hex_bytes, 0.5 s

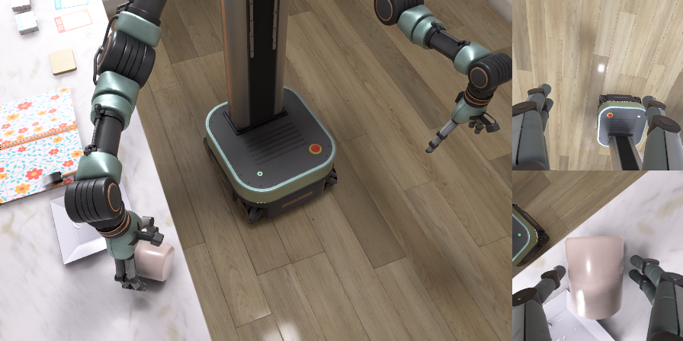R -228 895 369, 17 99 -3, -21 0 -98, 93, tips 0 -56 146, 12 55 147, -12 54 147. L 508 971 735, 0 100 0, -88 0 -47, 126, tips 0 75 145, 12 -74 147, -12 -74 147. Camera 1685, 0 84 55, 100 0 0

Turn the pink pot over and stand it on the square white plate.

7E38018057FCC5E8125398008357FF8007D48018007D4801800801800800800800000800800800800800800800800800
